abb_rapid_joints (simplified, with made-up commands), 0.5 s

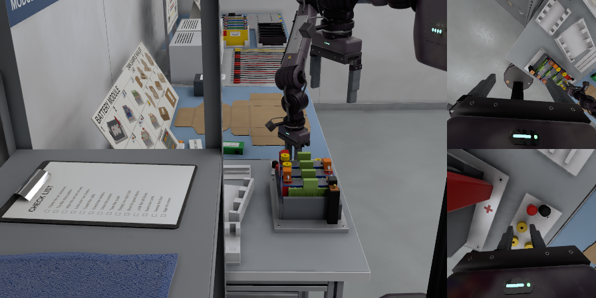R joints 62 75 -115 100 -40 -15 -69, 305 -396 41, -1 0 -100, -1 -100 0, 35. L joints 122 5 -112 78 -78 34 161, 512 -6 439, 0 0 -100, 0 -100 0, 110. Torso joints 915. Base. Camera 1296 849 829, -46 -78 -42, -86 51 -2
T_ROB_R: MoveAbsJ [61.9,74.5,-114.6,100.0,-39.8,-15.1,-69.1], v10, fine, tool0;
T_ROB_R: g_MoveTo 34.7;
T_ROB_L: MoveAbsJ [121.6,4.8,-111.7,78.5,-78.5,34.4,161.1], v10, fine, tool0;
T_ROB_L: g_MoveTo 110.0;
Set_torso [914.7];
Set_base [0.0,0.0,0.0];

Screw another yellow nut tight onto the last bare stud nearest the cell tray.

T_ROB_R: MoveAbsJ [60.9,73.7,-114.8,98.8,-38.0,-14.8,-69.9], v20, fine, tool0;
